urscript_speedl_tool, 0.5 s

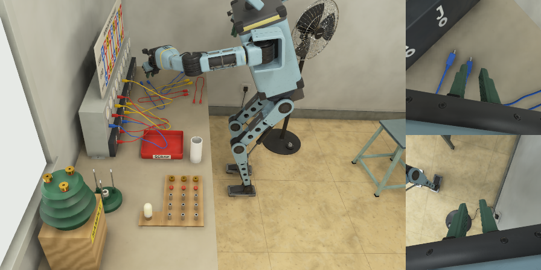R 273 1015 2326, -22 97 -12, -49 0 87, 22. L -248 1059 1797, -26 87 41, 84 -1 55, 22. Base. Camera 1117, 4 64 77, 100 -6 0

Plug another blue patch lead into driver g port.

speedl(in_tool([0.000, 0.000, 0.000, 0.00, 0.00, 0.00]), a=5) # right
rq_move(205) # right
speedl(in_tool([-0.017, -0.015, 0.063, 0.00, 0.01, 0.00]), a=5) # left
rq_move(205) # left
set_base([0.000, 0.000, 0.000])
